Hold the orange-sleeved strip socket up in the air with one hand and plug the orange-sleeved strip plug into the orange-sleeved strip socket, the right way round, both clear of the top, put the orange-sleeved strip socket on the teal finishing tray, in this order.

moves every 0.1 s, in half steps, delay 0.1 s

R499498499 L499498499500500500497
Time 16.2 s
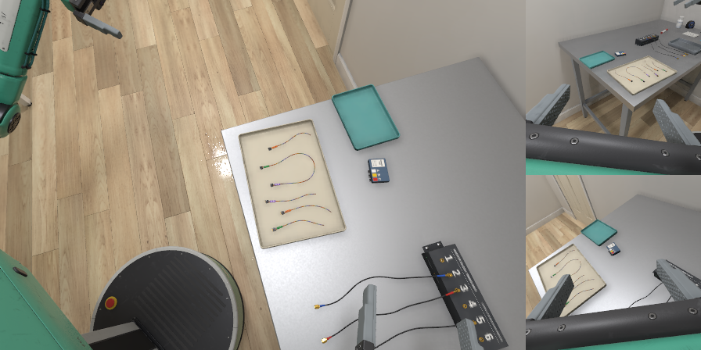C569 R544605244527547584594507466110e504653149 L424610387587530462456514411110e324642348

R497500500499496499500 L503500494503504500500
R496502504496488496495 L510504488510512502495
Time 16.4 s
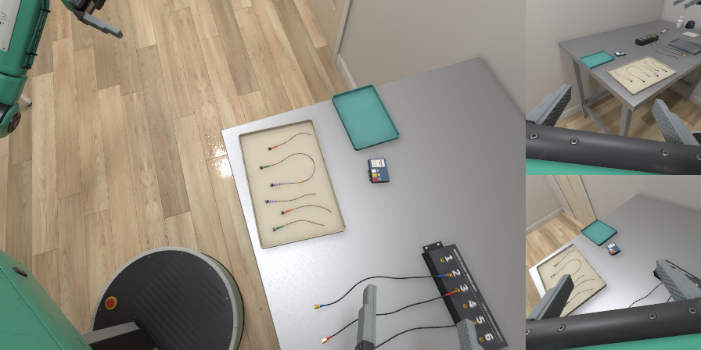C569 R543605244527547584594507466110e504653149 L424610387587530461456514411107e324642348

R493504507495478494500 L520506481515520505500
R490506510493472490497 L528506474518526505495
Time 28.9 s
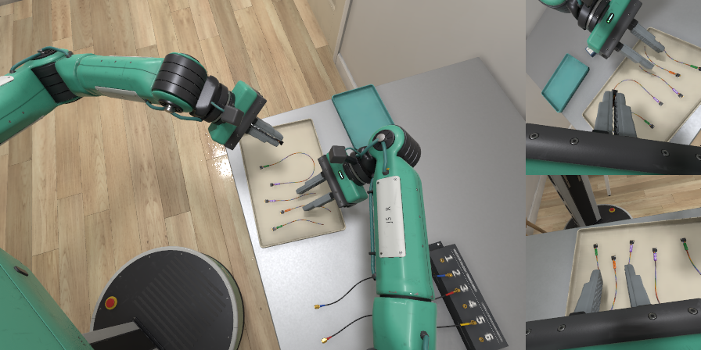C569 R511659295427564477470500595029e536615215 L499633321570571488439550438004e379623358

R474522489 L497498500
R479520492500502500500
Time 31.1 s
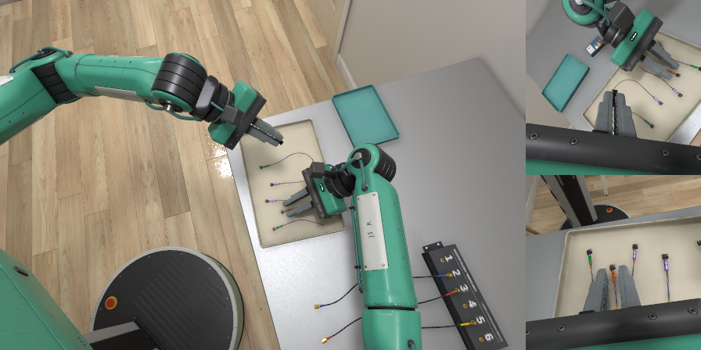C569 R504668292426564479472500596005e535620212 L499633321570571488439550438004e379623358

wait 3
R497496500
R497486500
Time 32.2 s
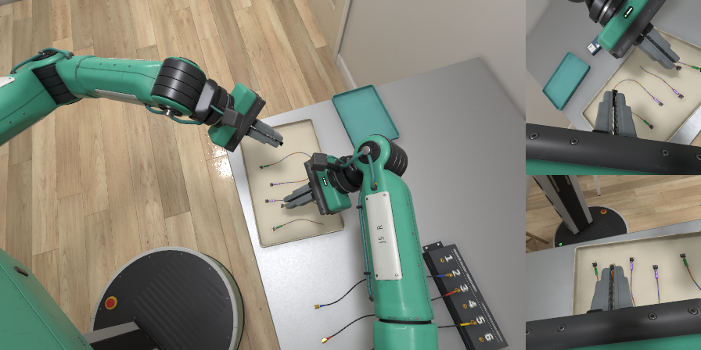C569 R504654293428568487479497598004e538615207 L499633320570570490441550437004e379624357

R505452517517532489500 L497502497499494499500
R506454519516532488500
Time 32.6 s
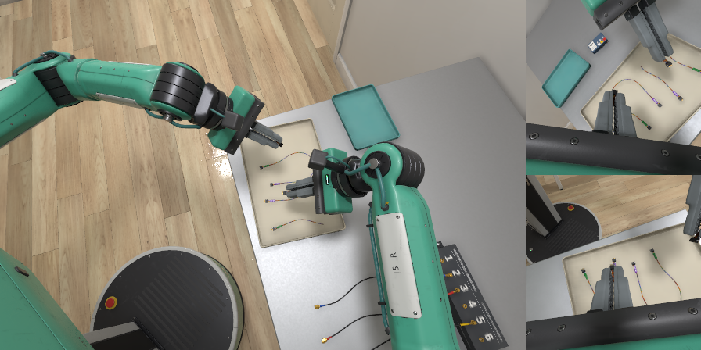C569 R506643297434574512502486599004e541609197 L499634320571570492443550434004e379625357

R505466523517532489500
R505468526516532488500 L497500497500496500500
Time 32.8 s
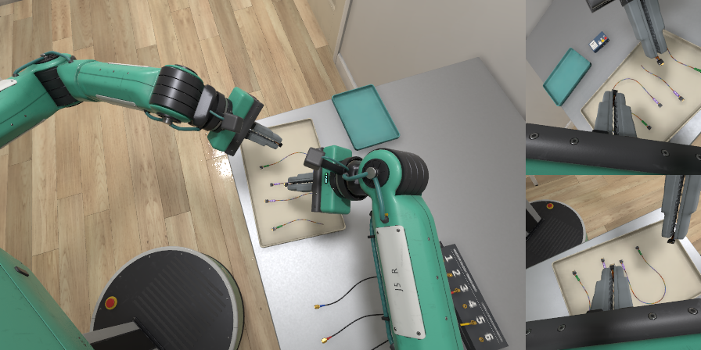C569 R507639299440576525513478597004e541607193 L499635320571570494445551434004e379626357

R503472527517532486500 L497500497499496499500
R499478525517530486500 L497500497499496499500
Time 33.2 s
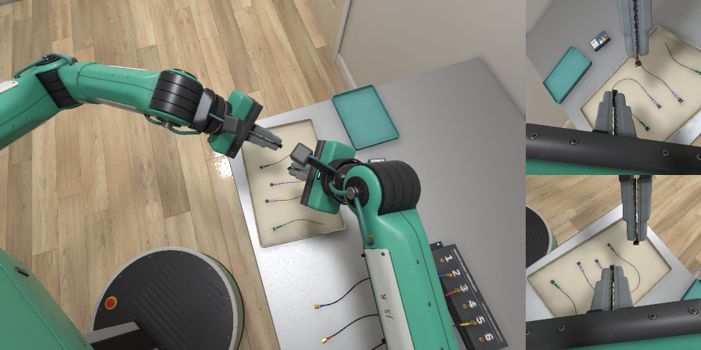C569 R508633305456576547533464588004e542605187 L499635320572570496447550432004e379627356

R492492527517532489500 L497498497
R489494521514524492500 L499498499500496500500
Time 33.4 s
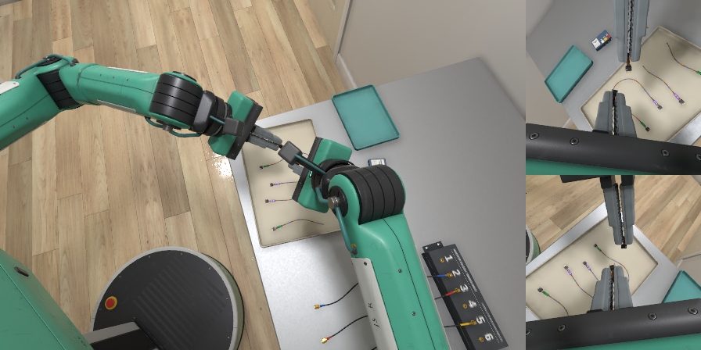C569 R508632308467575557541457581004e542605186 L499635319572569498449551431004e380627356

R490498515510516493500
R494500508504510496500 L497500500
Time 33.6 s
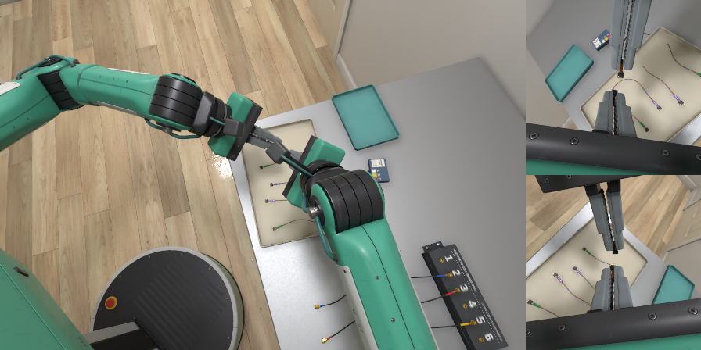C569 R507631310475573564547451574004e542605186 L499635319572569499450551430004e380627356

R496498501501504499500
hold
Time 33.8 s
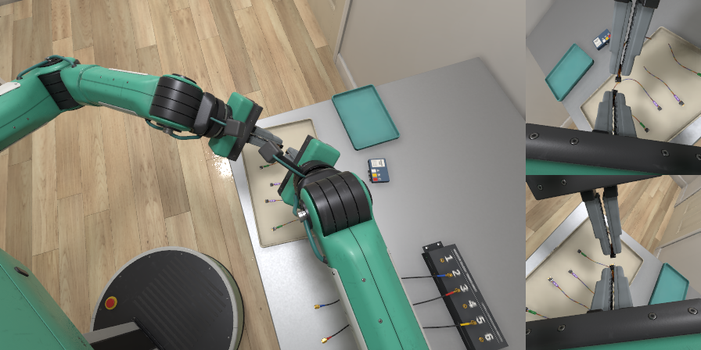C569 R506632312479572566549449571004e542605186 L499635319572569499450551430004e380627356

R499498499
hold
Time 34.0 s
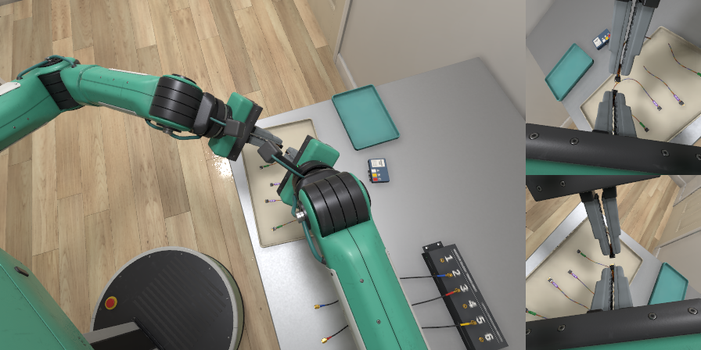C569 R506631311479571567550449570004e542605186 L499635319572569499450551430004e380627356

R497498500
R496496501
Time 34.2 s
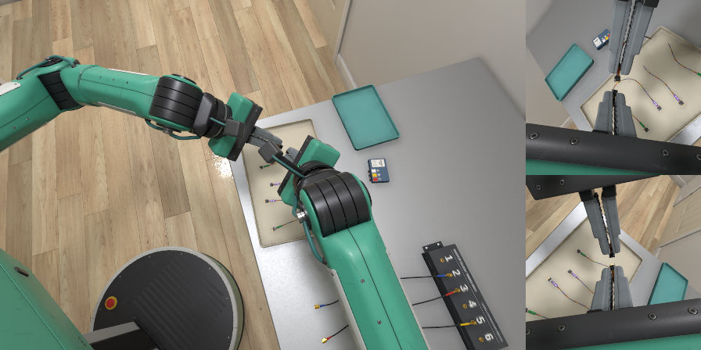C569 R506631311479571567549449570004e542605186 L499635319572569499450551430004e380627356

R493496504
R493496504
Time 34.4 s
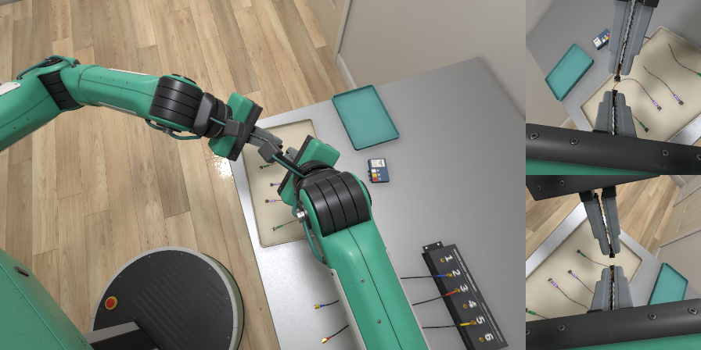C569 R506631312479571567549449570004e542605186 L499635319572569499450551430004e380627356

R494498503
R494498503
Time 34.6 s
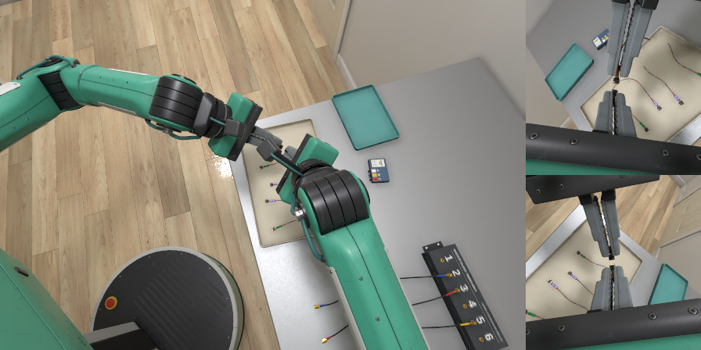C569 R506631312479572567550449570004e542605187 L499635319572569499450551430004e380627356

hold
hold
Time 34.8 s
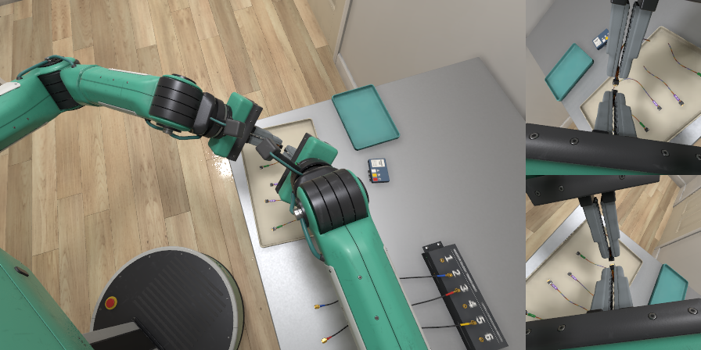C569 R505631312479571567549449570004e542605187 L499635319572569499450551430004e380627356

hold
R494498500
R493500501500502500500
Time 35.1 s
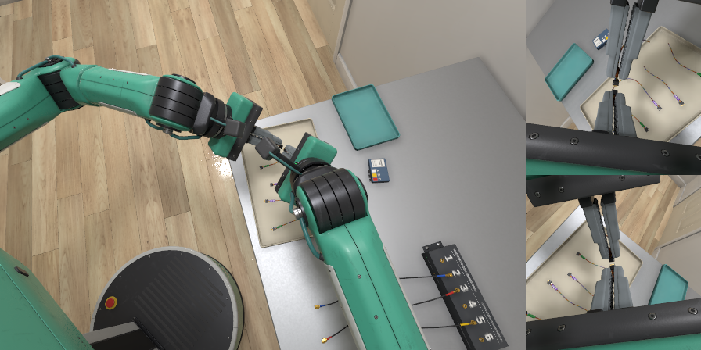C569 R505631313479572567549449570004e542605188 L499635319572569499450551430004e380627356

R494500503
R497498503
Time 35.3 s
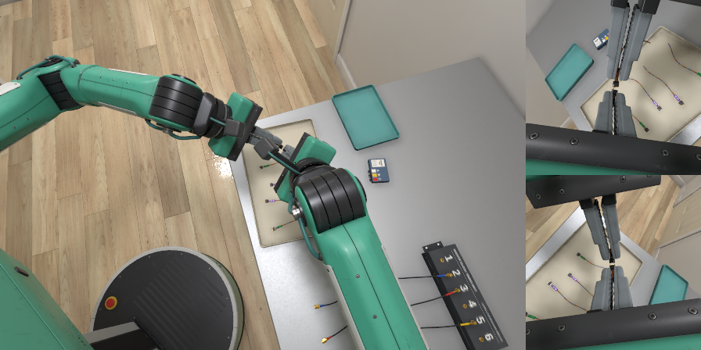C569 R505631313479571567550449570004e542606188 L499635319572569499450551430004e380627356

R497496500
hold
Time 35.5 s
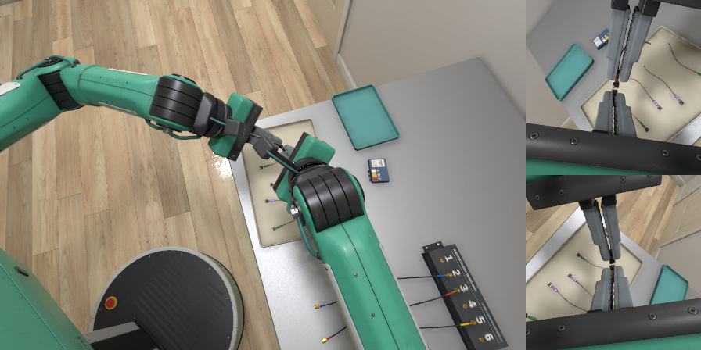C569 R505631313479572567550449570004e542606188 L499635319572569499450551430004e380627356

R494498500
hold
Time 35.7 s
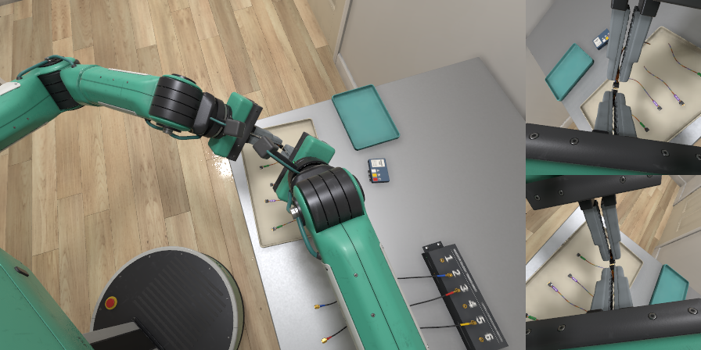C569 R505631313479572567550449570004e542606188 L499635319572569499450551430004e380627356

R496500501
R499500501
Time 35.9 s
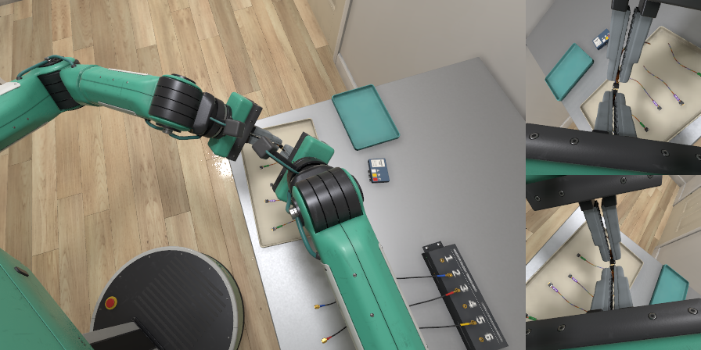C569 R504631313480572567550449570004e542606188 L499635319572569499450551430004e380627356

hold
R496498501
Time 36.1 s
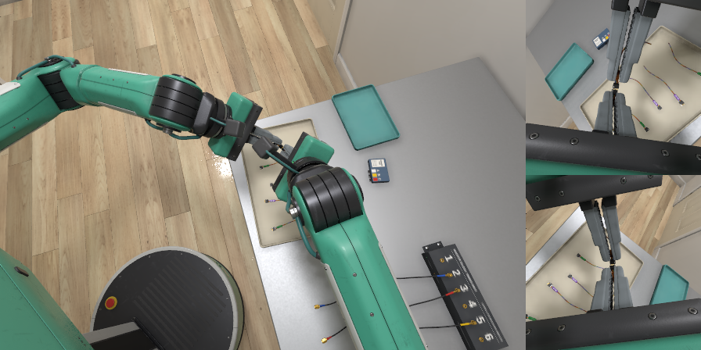C569 R504632313479572567550449570004e542606188 L499635319572569499450551430004e380627356

hold
L499496499499500499500
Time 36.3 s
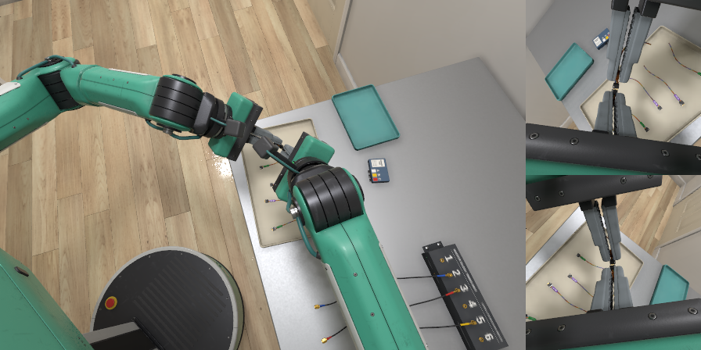C569 R504632313479572567550449570004e542606188 L499635319572569499450551430004e380627356

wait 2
R499498499
R500498497e501492499
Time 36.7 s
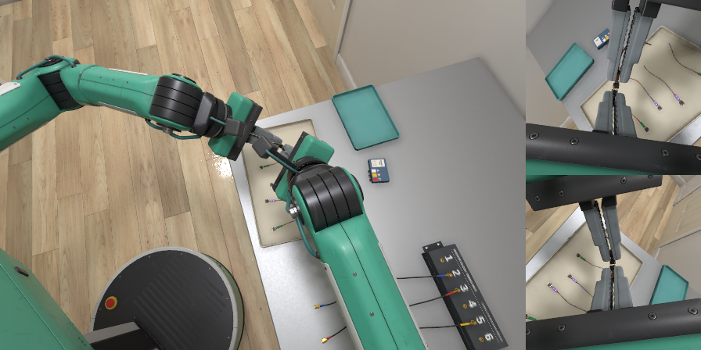C569 R504631313480572567550449570004e542606189 L499635320572569499450551430004e380627356

R502498496e501490499
Re500498500
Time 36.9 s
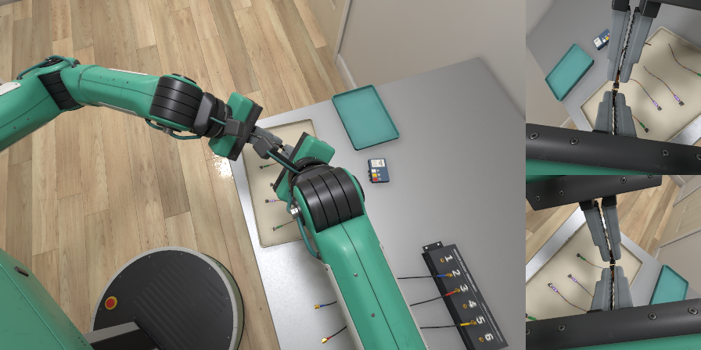C569 R505631313479571567550449570004e542605188 L499635319572569499450551430004e380627356

R500498497
hold
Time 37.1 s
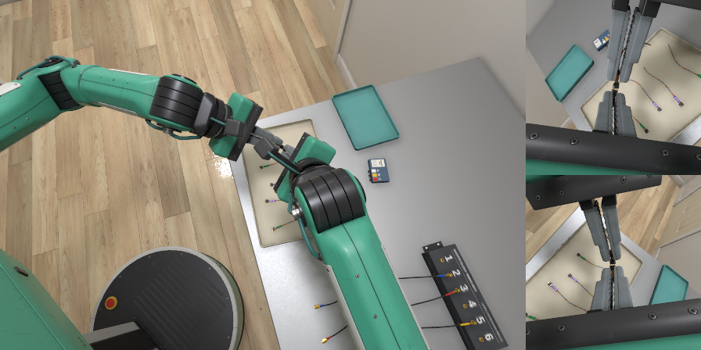C569 R505631313479571567550449570004e542604188 L499635319572569499450551430004e380627356

hold
R499498499499500499500
R499496499497500497500
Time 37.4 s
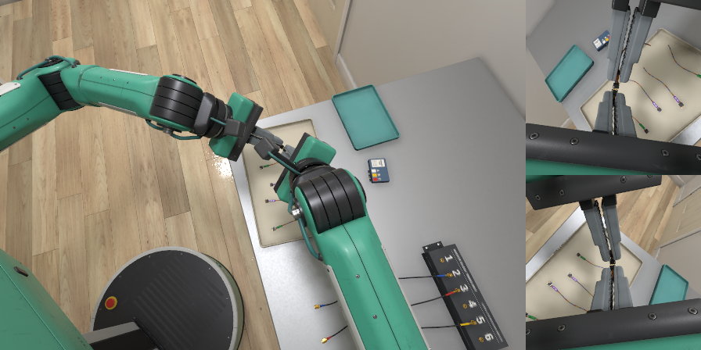C569 R505631313479571567550449570004e542605188 L499635319572569499450551430004e380627356

hold
hold
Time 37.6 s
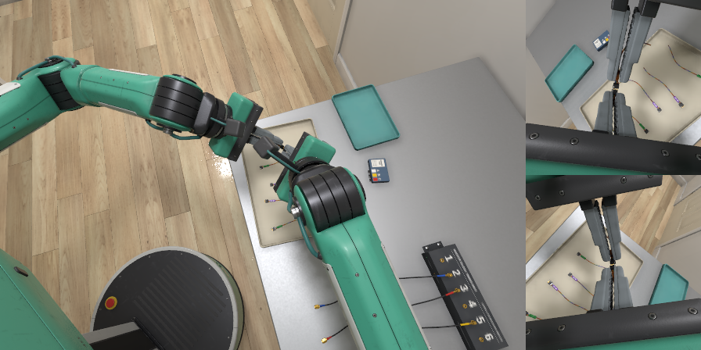C569 R505631313480572566549449571004e542604188 L499635319573569499451551430004e380627356

R499498499 L496500501
hold
hold
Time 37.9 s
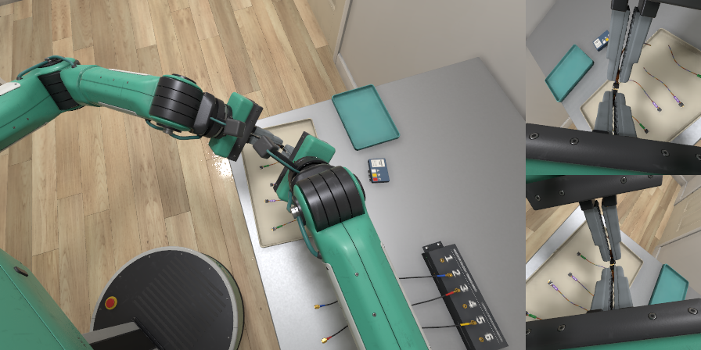C569 R505631313480572566549449571004e542604188 L499635319573569499451551430004e380627356

R499498501
hold
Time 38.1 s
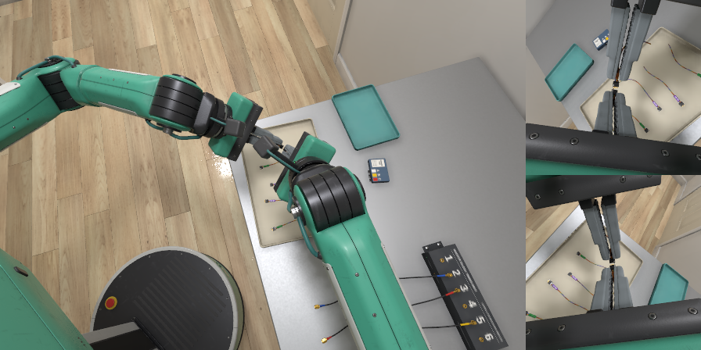C569 R505631313480572566550449571004e542604188 L499635319572569499450551430004e380627356

hold
R496498501
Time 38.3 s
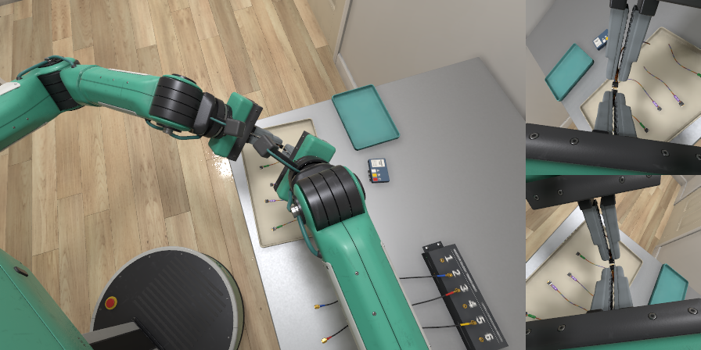C569 R505631313480572566549449571004e542604189 L499635319572569499450551430004e380627356

R494498500
hold
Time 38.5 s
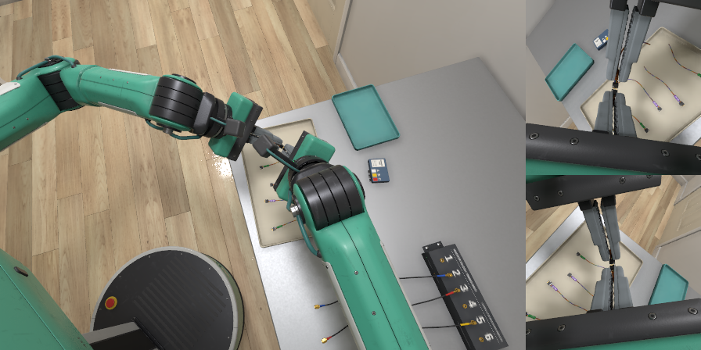C569 R505631313480572566550449571004e542604189 L499635319572569499451551430004e380627356

hold
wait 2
R497498500503498497500
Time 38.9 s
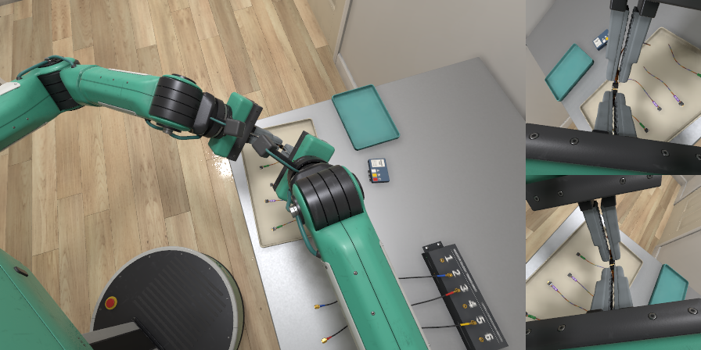C569 R505631313480572566550449571004e542604189 L499635319572569499450551430004e380627356

R499498499506498495500
hold
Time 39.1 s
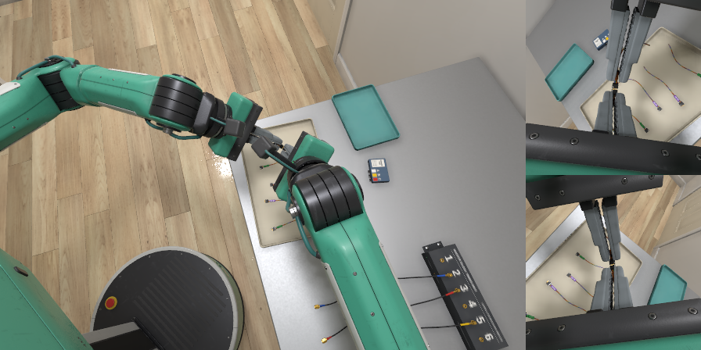C569 R505631313480572567548448570004e542604188 L499635319572569499450551430004e380627356

hold
R497498500496502504500
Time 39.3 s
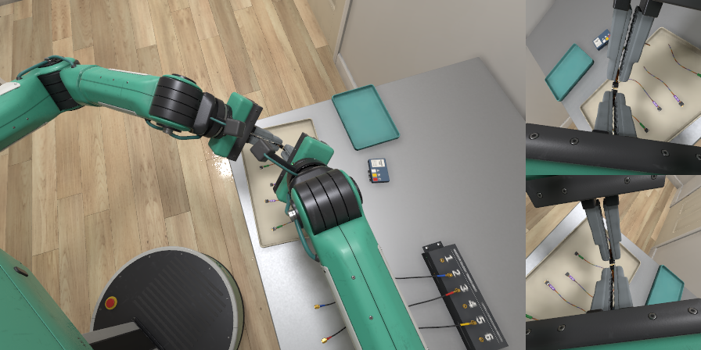C569 R505631313481571568548446570004e542605188 L499635319572569499450551430004e380627356

R497498500490504510500
hold
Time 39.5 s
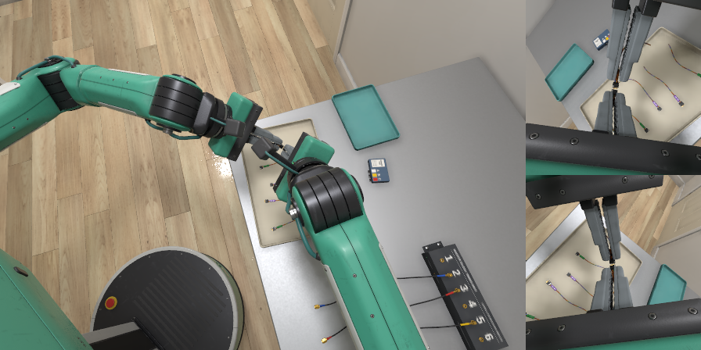C569 R505631313480572566550449570004e542604188 L499635319572569499450551430004e380627356

R497498500
R497498500503498497500
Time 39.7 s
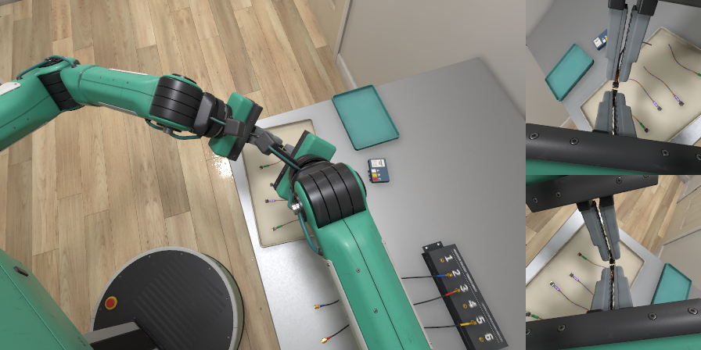C569 R505631313479573565551452571004e542604189 L499635319572569499450551430004e380627356

R496498501504498496500
hold
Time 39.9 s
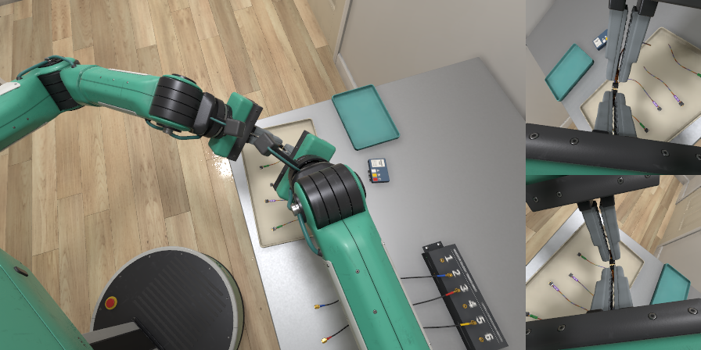C569 R505631313479573566550450571004e542604189 L499635319572569499450551430004e380627356

R497498500501500499500
hold
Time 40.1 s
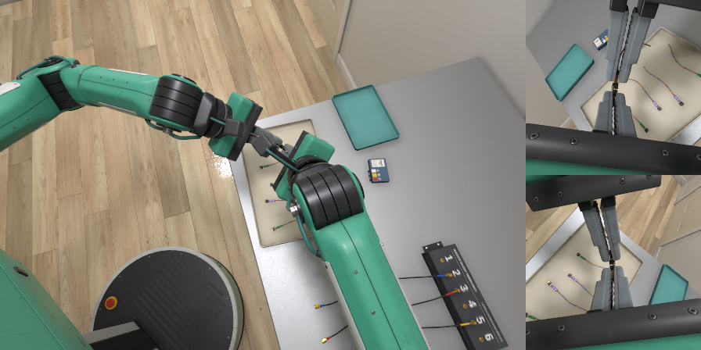C569 R505631313480572566550449570004e542604189 L499635319572569499451551430004e380627356

hold
R496500501
R494500503
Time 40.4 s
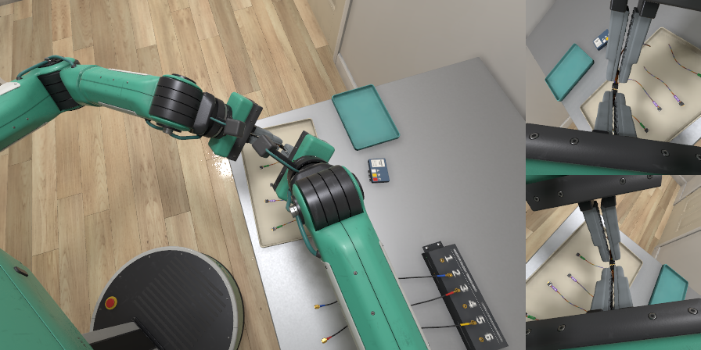C569 R505631313480572566550449570004e542604189 L499635319572569499451551430004e380627356

R493500504
R490500504
